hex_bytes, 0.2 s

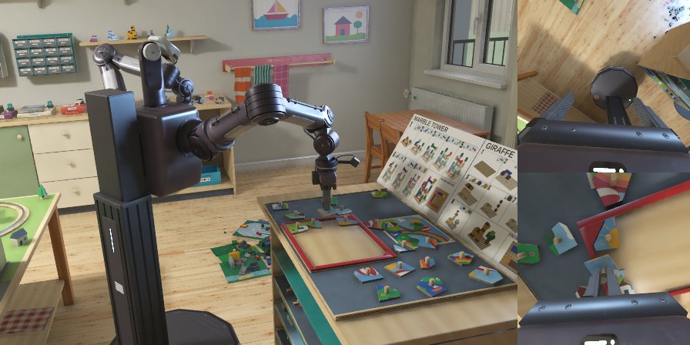R 190 593 1408, 0 100 0, -1 0 -100, 11. L -298 463 1800, 0 100 0, 74 0 -67, 110. Base. Camera 667, -1 32 95, 100 4 0

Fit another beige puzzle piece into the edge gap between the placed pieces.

82988B83E7FB7F59EDFFF800800800800800800000800800800
